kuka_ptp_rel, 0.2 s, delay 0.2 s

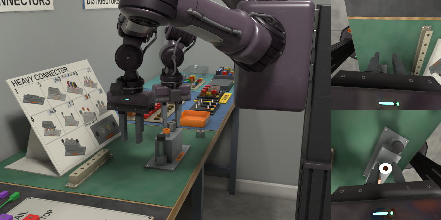R joints 136 4 -129 125 -38 21 -99, 334 -21 104, 0 0 -100, -84 -55 0, 29. L joints 126 55 -123 130 -76 14 -113, 371 217 132, 0 0 -100, 100 -8 0, 31. Torso joints 739. Base. Camera 11 1108 464, 28 -92 -26, -96 -29 0

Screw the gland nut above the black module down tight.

R: PTP_REL {A1 -2.42, A2 1.46, A3 1.94, A4 -0.37, A5 -3.31, A6 -0.77, A7 22.75}
R: GRIP(0.5)
L: PTP_REL {A1 -0.05, A2 0.03, A3 -0.04, A4 0.00, A5 0.04, A6 -0.08, A7 -0.03}
